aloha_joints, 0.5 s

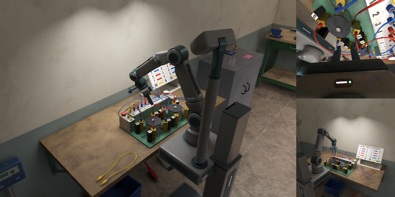R joints -9 22 2 109 -13 75 135, 435 30 224, -37 -27 -89, 85 -49 -20, 30. Torso joints 583. Base. Camera -557 998 1094, 62 -59 -52, -68 -73 1
[-0.163, 0.381, 0.041, 1.901, -0.218, 1.304, 2.354, 0.27, 0.583, 0.000, 0.000, 0.000]

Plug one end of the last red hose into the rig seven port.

[0.220, 0.385, -0.054, 1.852, 0.006, 1.231, 2.047, 0.27, 0.582, 0.000, 0.000, 0.000]
